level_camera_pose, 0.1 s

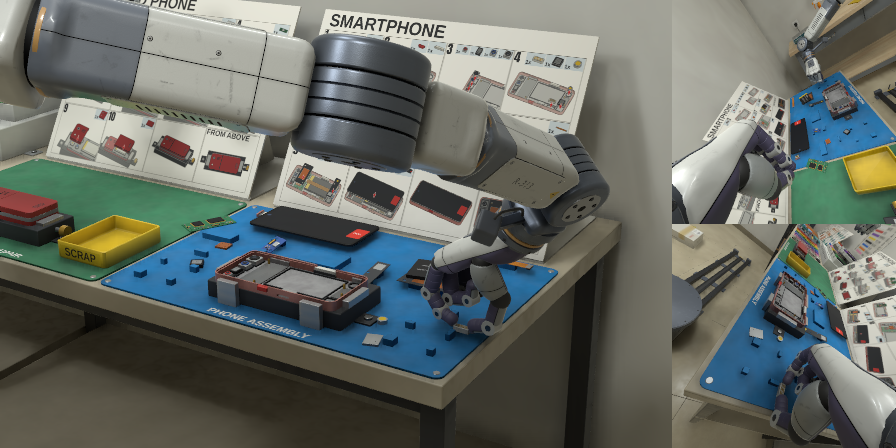R 133 556 1111, 0 100 0, -73 0 69, 6, tips 18 31 106, 18 61 108, 7 43 66, -10 40 59, -21 40 53. L -302 334 1494, 17 98 -11, -94 20 29, 0, tips 14 -39 123, 21 -48 125, 4 -49 124, -12 -51 122, -28 -53 110. Base. Camera 561, 0 36 93, 100 1 0
R533639528500600500427500569006t500500500i500500500m500500500r500500500l500500500 L425583623517598489406520529000t500500500i500500500m500500500r500500500l500500500 B500500500

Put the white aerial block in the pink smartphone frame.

R530633529500600500426500567002t500501498i501496498m500500498l500501499 Lt500497499i501498500
